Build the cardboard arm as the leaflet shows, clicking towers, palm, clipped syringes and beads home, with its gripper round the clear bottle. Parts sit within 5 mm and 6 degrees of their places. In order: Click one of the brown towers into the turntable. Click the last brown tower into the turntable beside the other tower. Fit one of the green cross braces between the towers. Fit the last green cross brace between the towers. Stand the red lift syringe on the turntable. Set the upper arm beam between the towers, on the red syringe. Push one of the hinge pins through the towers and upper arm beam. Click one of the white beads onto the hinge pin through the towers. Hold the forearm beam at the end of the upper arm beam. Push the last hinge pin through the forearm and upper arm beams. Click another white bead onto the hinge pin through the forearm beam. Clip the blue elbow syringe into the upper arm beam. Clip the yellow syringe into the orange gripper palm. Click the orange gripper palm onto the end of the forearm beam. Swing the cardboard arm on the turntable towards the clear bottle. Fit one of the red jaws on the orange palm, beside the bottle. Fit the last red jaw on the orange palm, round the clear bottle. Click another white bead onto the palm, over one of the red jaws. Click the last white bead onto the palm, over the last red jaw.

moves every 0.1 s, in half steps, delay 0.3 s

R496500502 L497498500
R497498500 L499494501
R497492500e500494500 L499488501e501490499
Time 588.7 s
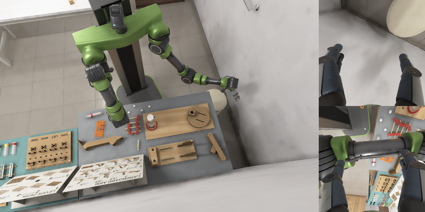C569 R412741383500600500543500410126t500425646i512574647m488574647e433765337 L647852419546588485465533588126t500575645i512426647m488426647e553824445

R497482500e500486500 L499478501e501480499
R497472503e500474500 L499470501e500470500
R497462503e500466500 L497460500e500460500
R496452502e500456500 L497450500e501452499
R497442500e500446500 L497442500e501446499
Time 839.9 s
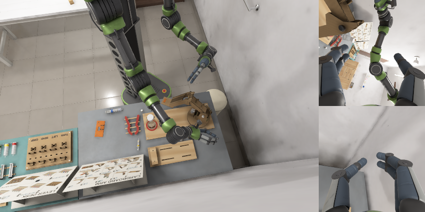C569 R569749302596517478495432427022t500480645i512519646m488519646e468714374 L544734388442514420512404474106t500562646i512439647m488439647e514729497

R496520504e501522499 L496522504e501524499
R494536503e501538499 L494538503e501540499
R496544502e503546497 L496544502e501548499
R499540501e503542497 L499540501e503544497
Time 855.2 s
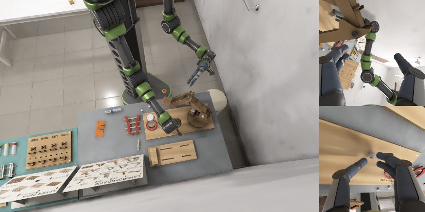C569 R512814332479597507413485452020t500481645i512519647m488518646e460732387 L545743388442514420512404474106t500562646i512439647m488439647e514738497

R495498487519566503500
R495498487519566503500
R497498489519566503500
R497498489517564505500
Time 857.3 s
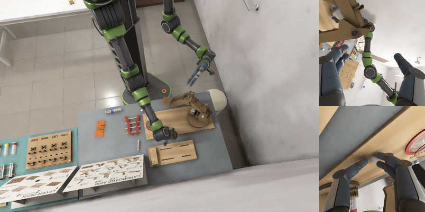C569 R512818330499590544409481536018t500483645i512519647m488518646e459730381 L545743388442514420512404474106t500562646i512439647m488439647e514738497

hold
Rt500496502
hold
Rt500495502
Rt500495502
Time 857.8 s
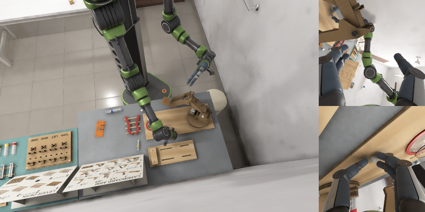C569 R512818330500590544409482536018t500483644i512519647m488518646e458730382 L545743388442514420512404474106t500562646i512439647m488439647e515738497

Rt500494502
hold
hold
R496504504
R497502503t500493503
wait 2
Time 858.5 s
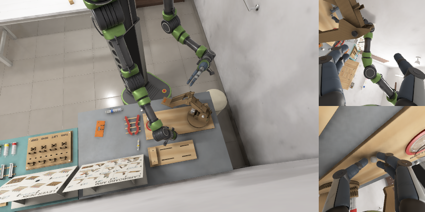C569 R512818330500590544409482536019t500482645i512519647m488518646e458730382 L545743388442514420512404474106t500562646i512439647m488439647e515738497

Rt500493502
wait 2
Rt500504500i500495500m500496500
Rt500505500
Rt500505500i500495500m500496500
Rt500505500i500495500m500495500
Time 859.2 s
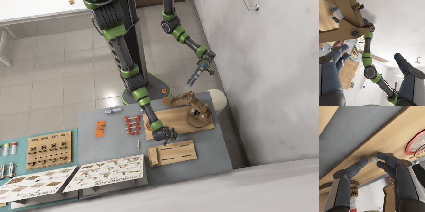C569 R511817330499590544409482536019t500482646i512518647m488518646e458730381 L545743388442514420512404474106t500562646i512439647m488439647e515738497

Rt500505500i500495500
Rt500499500i500495500m500501500
Rt500499500i500495500
Rt500504499i500498499m500496499
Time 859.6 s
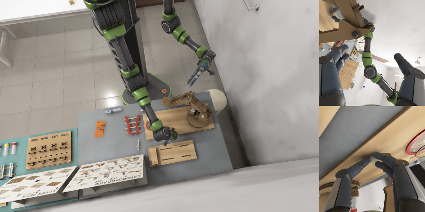C569 R512818330499590544409482536010t500487645i512513647m488514647e459730381 L545743388442514420512404474106t500562646i512439647m488439647e515738497

Rt500508497i500497498m500493498
Rt500510497i500496498m500492498
Rt500508497i500495498
hold
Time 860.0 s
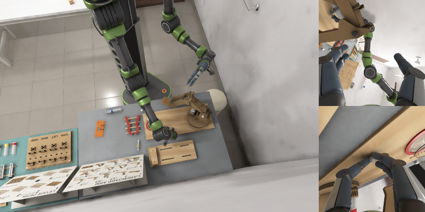C569 R511818330499590544409481536007t500488646i512510647m488514647e458730381 L545743388442514420512404474106t500562646i512439647m488439647e514738497

hold
R497492503499500501500
R497484503496498502500
R497484503483494506500t500504498i500495498m500495498
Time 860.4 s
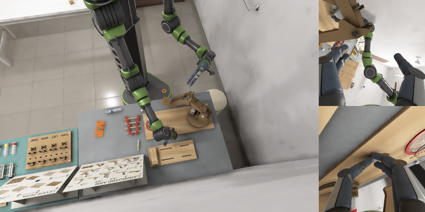C569 R511818330499590545409481536003t500491645i512510646m488512647e458730381 L545743388442514420512404474106t500562646i512439647m488439647e514738497

R499488504469488510500t500503499i500496499m500496499
R499492504461486513500
R499494504457484515500
R499496504455484516500
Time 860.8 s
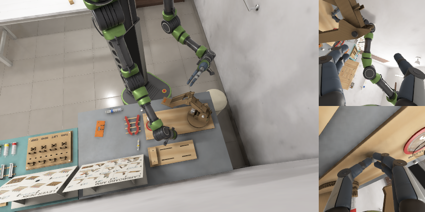C569 R511816330496592540408481535003t500491645i512510646m488512647e457732386 L545743388442514420512404474106t500562646i512439647m488439647e514738497

R499498504455484516500
R497498503455484516500
R497498503457484515500
R496498504457484515500
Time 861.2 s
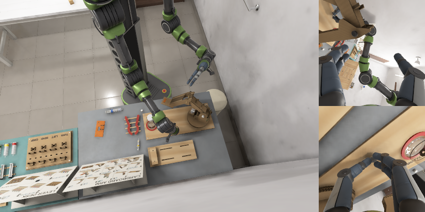C569 R511816330485598515407481531003t500491645i512510647m488511647e454736397 L545743388442514420512404474106t500562646i512439647m488439647e514738497

R496498504457484515500
R496498504455484516500
R497500503455484516500
R497502503457484515500
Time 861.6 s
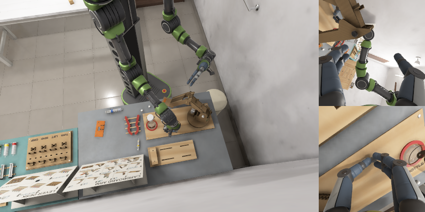C569 R510816329476596488406480528003t500491645i512510647m488511647e451738405 L545743388442514420512404474106t500562646i512439647m488439647e514738497

R497506503461486513500
R497510503475490510500
R499514501487494505500
hold
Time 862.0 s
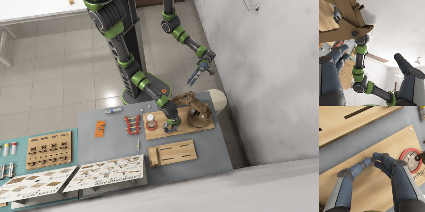C569 R510816329470587462405478524003t500491645i512510647m488511647e448739410 L545743388442514420512404474106t500562646i512439647m488439647e515738497

hold
hold
hold
hold
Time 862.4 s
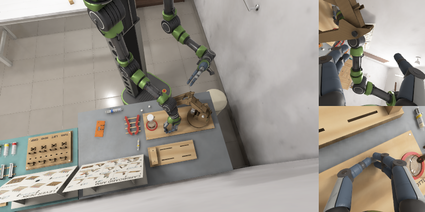C569 R509818329469583454405477523003t500491645i512510647m488511647e447739411 L545743388442514420512404474106t500562646i512439647m488439647e515738497

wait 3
R499500501
hold
hold
Rt500502499i500498499m500498499
Rt500501500i500499500m500499500
Rt500498500i500502500m500502500
Rt500497500i500503500m500503500
Rt500496500i500504500m500505500
R497500500t500493500i500507500m500508500
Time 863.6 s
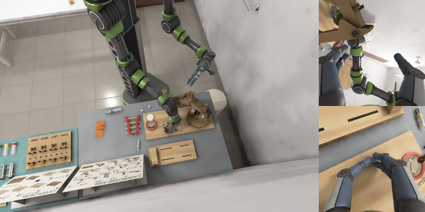C569 R510818329469583454405477523005t500490645i512511647m488512647e447739411 L545743388442514420512404474106t500562646i512439647m488439647e515738497

Rt500492500m500507500
Rt500491501m500503500
Rt500492501
Rm500499500
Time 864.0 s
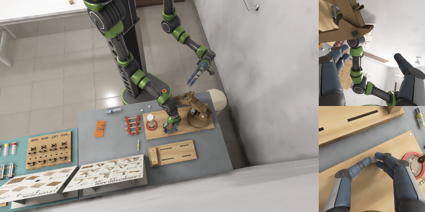C569 R509818329469583454405477523016t500485644i512517647m488518647e447739411 L545743388442514420512404474106t500562646i512439647m488439647e515738497

Rt500494502
Rt500494502
hold
Rt500494502
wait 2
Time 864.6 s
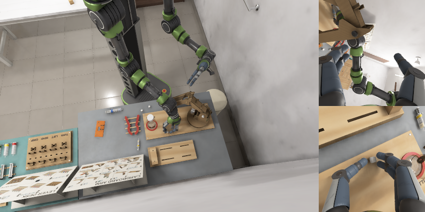C569 R509817329469583454405477523021t500481645i512519647m488519647e447739411 L545743388442514420512404474106t500562646i512439647m488439647e515738497

Rt500494502
hold
hold
Rt500494502
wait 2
R505490507501500499500t500497502i500499500
R508478512507500498500
R506476508521498495500t500499501
R500482497538498491500t500502499
R495488487550498486500t500503499
R495492482557496485500
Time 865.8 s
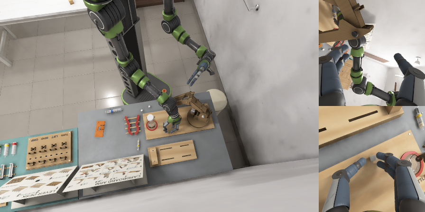C569 R510815330470585457405477521024t500478647i512518647m488519647e447739411 L545743388442514420512404474106t500562646i512439647m488439647e515738497

R495494482559496483500
R496494480560496482500
R496494480561496483500
R493494480561496483500
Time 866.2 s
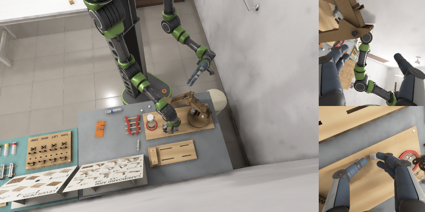C569 R510814328478596485403480513021t500480646i512518647m488519647e451737403 L545743388442514420512404474106t500562646i512439647m488439647e515738497

R493494480559496483500
R494494483554496485500
R495492487538498488500
R497494494
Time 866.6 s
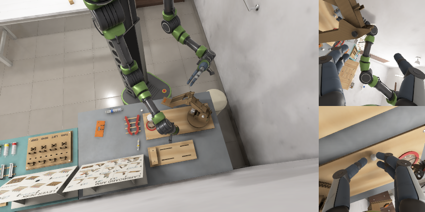C569 R509814325487597520401486504021t500481646i512518647m488519647e457732387 L545743388442514420512404474106t500562646i512439647m488439647e514738497

R499496501507500498500
hold
hold
hold
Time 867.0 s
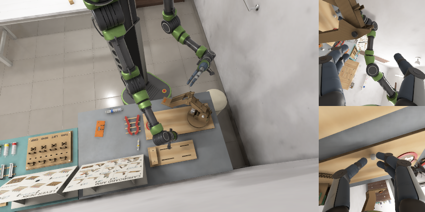C569 R509814324492593536400491502021t500481646i512518647m488519647e460727376 L545743387442514420512404474106t500562646i512439647m488439647e514738497

hold
R498510509
R495520514
R495524517
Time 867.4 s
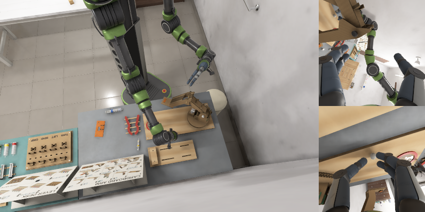C569 R509813324491593536400490501021t500481646i512518647m488519647e460727376 L545743388442514420512404474106t500562646i512439647m488439647e514738497

R495520514
R498512509
R499506507
hold
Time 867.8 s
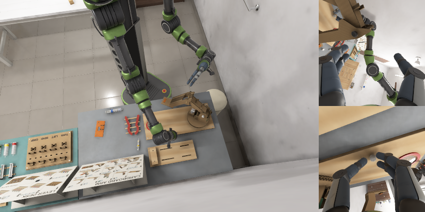C569 R508817326491593536400490501021t500481646i512518647m488519647e460727376 L545743388442514420512404474106t500562646i512439647m488439647e514738497

hold
hold
hold
Rt500500499
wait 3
R499500501t500503501i500496500m500496500
Ri500495500m500495500
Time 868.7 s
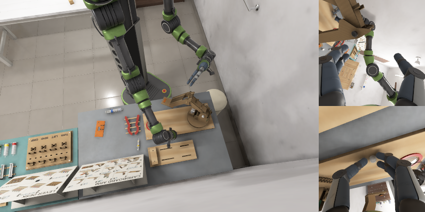C569 R508818326491593536400490501020t500481645i512518647m488519647e460727377 L545743388442514420512404474106t500562646i512439647m488439647e514738497

R500500500t500504501m500495500
Rt500505500i500494500m500495500
R500502500t500506500i500494500m500495500
Rt500506500i500493500m500495500
Rt500506500i500492499m500494500
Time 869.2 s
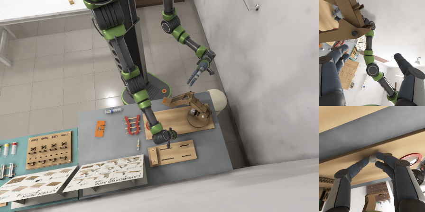C569 R508818326491593536401490501012t500485646i512516647m488513647e460727376 L545743388442514420512404474106t500562646i512439647m488439647e514738497

Rt500500499m500499499
Ri500491498m500500499
Ri500492499
R500498503
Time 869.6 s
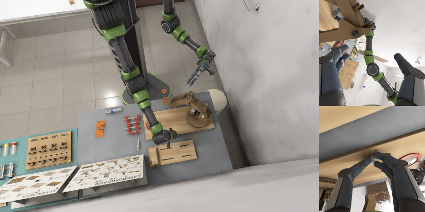C569 R508817326491593536401490502005t500490646i512513648m488511648e460727376 L545743388442514420512404474106t500562646i512439647m488439647e515738497

R500490503499498499500
R500486506489494498500t500503499i500496498m500497499
R500486508474486498500t500506498i500497498m500494498
R498490514463480499500t500507498i500497498m500494498
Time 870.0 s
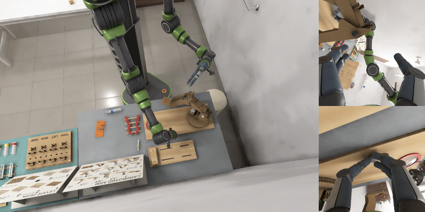C569 R508817326491593536401490501004t500489645i512507647m488511647e460727377 L545743388442514420512404474106t500562646i512439647m488439647e515738497

R497494516457478499500t500503501i500499501m500496501
R498496514456476498500t500501502
R499498513455476497500t500498501i500501501m500501501
R499500513456474498500t500502498i500497498m500498498
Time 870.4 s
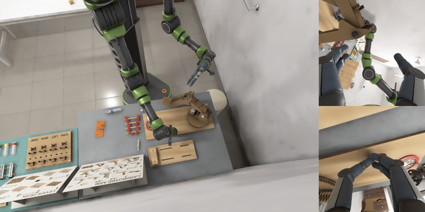C569 R508816327489598518401490493000t500494644i512505646m488506646e456733388 L545743388442514420512404474106t500562646i512439647m488439647e514738497

R498500511456476498500t500504498i500496498
R498500511455476499500t500504498
R496500513453476498500
R496502513453474498500
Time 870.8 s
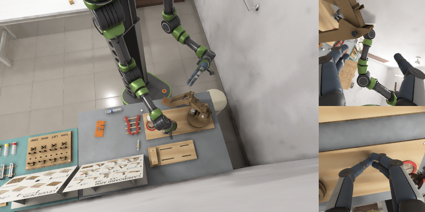C569 R508816328490599493402489483000t500493645i512504646m488506646e452736398 L545743388442514420512404474106t500562646i512439647m488439647e515738497

R496502513455474497500
R496502513456476498500
R496502513456476498500
R498504511456476498500
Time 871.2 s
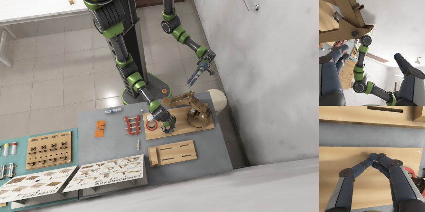C569 R508816329495593463406483471000t500495644i512503646m488506645e444739412 L545743388442514420512404474106t500562646i512439647m488439647e515738497

R496506510456476498500
R498510509466482499500m500498500
R497512506479490500500t500503499i500497499
R500512503
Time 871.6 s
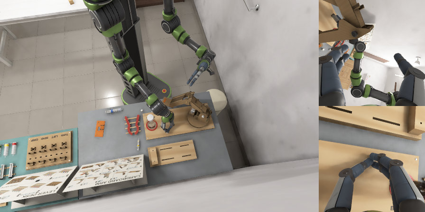C569 R508816330503580440410476463000t500495644i512503646m488505645e437739420 L545743388442514420512404474106t500562646i512439647m488439647e515738497

R499508501t500501500i500499500m500499500
hold
Rt500502499i500498499
Rt500503499i500497499m500498499
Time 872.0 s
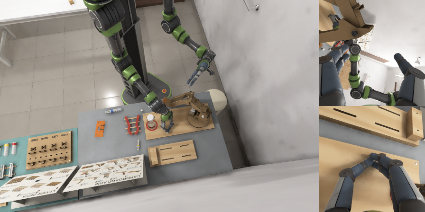C569 R508817331506574433412472462000t500495644i512504646m488505646e436739422 L545743388442514420512404474106t500562646i512439647m488439647e515738497

hold
hold
hold
R497500503t500501499i500499499m500499499
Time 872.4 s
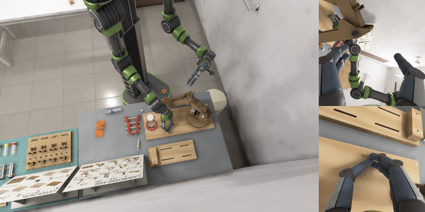C569 R508817331506574433412472462000t500495644i512504646m488505646e436739422 L545743388442514420512404474106t500562646i512439647m488439647e515738497

R497494503t500495500i500506500m500505500
R497488503t500488501i500513501m500512501
R499482501t500486501i500514501m500513501
hold
hold
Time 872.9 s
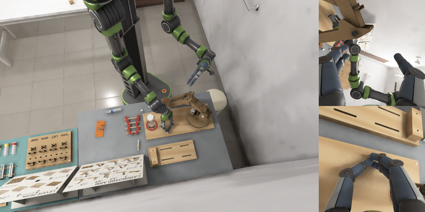C569 R508817331506574433412472462000t500493644i512506646m488507645e435739422 L545743388442514420512404474106t500562646i512439647m488439647e515738497

hold
Ri500501500m500501500
hold
hold
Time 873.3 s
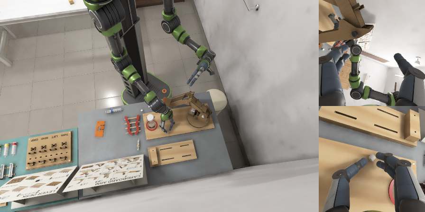C569 R508815331506574433412473462020t500481645i512518647m488518646e435739422 L545743388442514420512404474106t500562646i512439647m488439647e515738497

hold
R501496496518514498500t500501500i500498500m500498500
R501494490537528495500t500505499i500496499m500496499
R502494486549538493500t500501500i500499500m500499500
R501494484554542495500i500501500m500501500
R501494484555544496500
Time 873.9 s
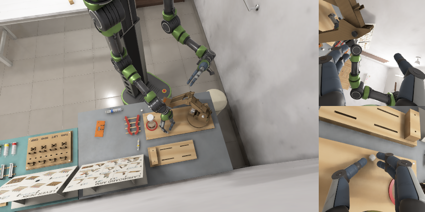C569 R508815331504578437410475464021t500481645i512518647m488518646e437739420 L545743388442514420512404474106t500562646i512439647m488439647e515738497

R502494483555544496500
R501494484555544493500
R501494484555544493500
R501494484555544493500
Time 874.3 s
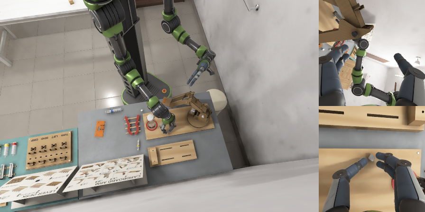C569 R508815328494593464403487481019t500482645i512518646m488518646e444739411 L545743388442514420512404474106t500562646i512439647m488439647e515738497

R499496483554542495500
R499496483555542496500
R498496485552540496500
R499496489537530495500
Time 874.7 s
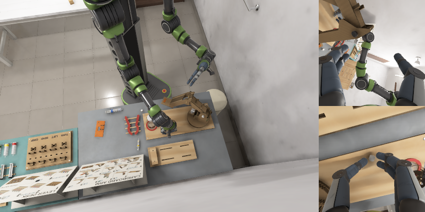C569 R508815326493600498400493504020t500481645i512518646m488518646e451736398 L545743388442514420512404474106t500562646i512439647m488439647e514738497

hold
hold
R500496503
R500496503500500500500 L499498504
